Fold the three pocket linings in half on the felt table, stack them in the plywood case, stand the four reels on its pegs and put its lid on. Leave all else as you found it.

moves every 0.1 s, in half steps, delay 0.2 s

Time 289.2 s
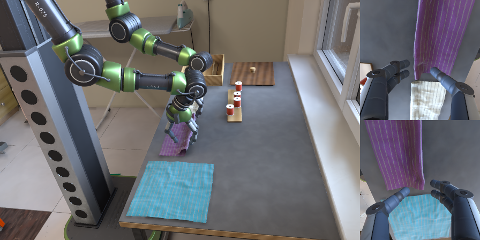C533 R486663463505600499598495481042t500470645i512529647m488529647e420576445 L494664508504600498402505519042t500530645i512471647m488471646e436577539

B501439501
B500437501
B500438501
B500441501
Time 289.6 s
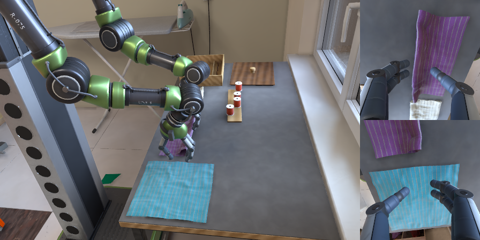C533 R481663437505600499598495481042t500470645i512529647m488529647e415576420 L489663482505600499402505519042t500530645i512471647m488471646e431577514

L498498501 B501447501
R498498501 B501455501
B500465501
B500476500
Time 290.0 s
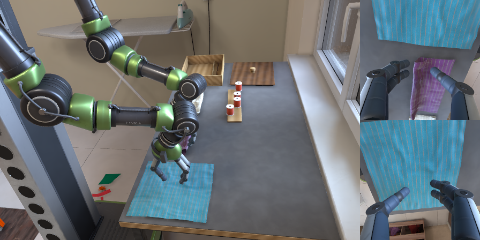C533 R477663413505600500598495482042t500470645i512529647m488529647e411576397 L484663459505600499402505518042t500530645i512471647m488471646e427577491

B500489500
hold
hold
hold
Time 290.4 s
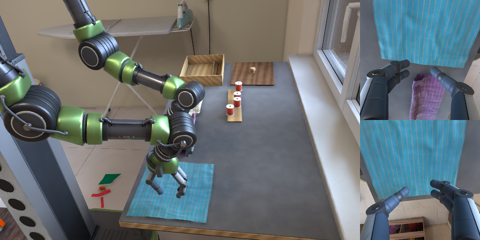C533 R475663405505600500598495482042t500470645i512529647m488529647e410576391 L483663450505600499402505518042t500530645i512471647m488471646e425577485

hold
hold
R491518484501502502500 L493516484501502502500 B500500500
R482536475502502505500 L488534473502502505500
